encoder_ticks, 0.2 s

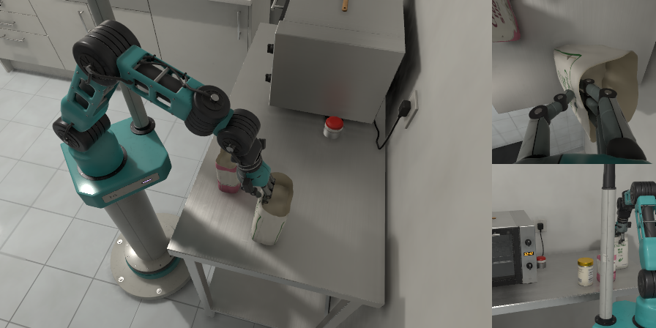R joints -34 30 86 -4 50 -8, 484 328 1071, 17 17 -97, 68 69 24, 0, tips 0 -7 121, 19 4 122, 0 5 123, -19 6 124. Camera 837 69 1795, -51 31 -81, 51 86 1
1665,2391,3029,1999,2614,1959,0,0,-7,121,19,4,122,0,5,123,-19,6,124

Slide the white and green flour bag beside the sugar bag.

1685,2349,3087,2012,2650,1935,0,0,12,110,19,-5,117,0,-7,117,-19,-9,116
